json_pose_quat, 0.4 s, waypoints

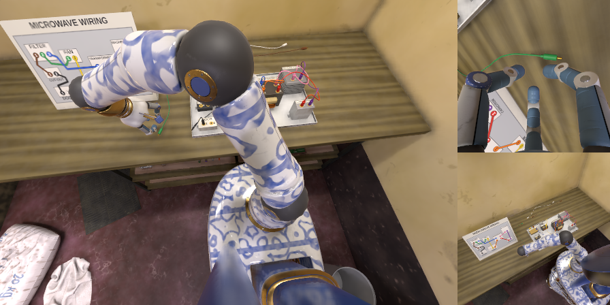R 395 373 925, 35 -14 -93, -50 80 -32, 29, tips 0 -22 146, 20 11 146, -19 11 146. Base. Head -7 66. Camera -1 144 1455, 41 -5 -91, -12 -99 0
{"arm": {"position": [0.395, 0.373, 0.925], "rotation": [0.149, -0.289, 0.938, -0.123], "gripper": 0.029, "thumb": [0.000, -0.022, 0.146], "index": [0.020, 0.011, 0.146], "middle": [-0.019, 0.011, 0.146]}, "base": [0.000, 0.000, 0.000], "head": [-0.120, 1.149]}

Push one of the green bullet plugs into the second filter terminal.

{"arm": {"position": [0.398, 0.371, 0.922], "rotation": [0.145, -0.040, 0.986, -0.066], "thumb": [0.000, -0.023, 0.147], "middle": [-0.020, 0.011, 0.146]}}
